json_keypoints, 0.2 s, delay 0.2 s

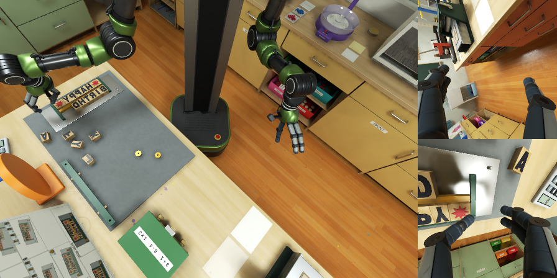R 298 -699 80, 16 -34 -93, 78 -53 33, 46, tips 0 -32 145, 12 31 147, -12 31 147. L 495 295 176, 77 14 -62, -61 -9 -78, 126, tips 0 75 145, 12 -74 147, -12 -74 147. Base. Camera 793 -92 869, -41 10 -91, 2 99 10
{"right": {"points": [279.4, -658.2, 191.2, 272.7, -681.9, 69.2, 324.2, -716.9, 91.1], "thumb": [0.0, -32.0, 145.1], "index": [11.5, 31.3, 146.8], "middle": [-11.5, 30.9, 146.5]}, "left": {"points": [402.1, 278.8, 250.7, 450.1, 288.1, 119.0, 539.6, 302.0, 233.6], "thumb": [0.0, 75.2, 145.4], "index": [11.5, -74.0, 146.6], "middle": [-11.5, -74.0, 146.6]}, "base": [0.0, 0.0, 0.000]}

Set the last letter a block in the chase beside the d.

{"right": {"points": [322.3, -663.8, 193.3, 334.0, -669.1, 69.5, 348.6, -729.8, 91.1], "thumb": [0.0, -32.2, 145.1], "middle": [-11.5, 30.7, 146.5]}, "left": {"points": [402.5, 277.8, 250.6, 450.6, 287.3, 118.9, 540.0, 301.0, 233.6], "index": [11.5, -74.1, 146.5], "middle": [-11.5, -74.1, 146.5]}}
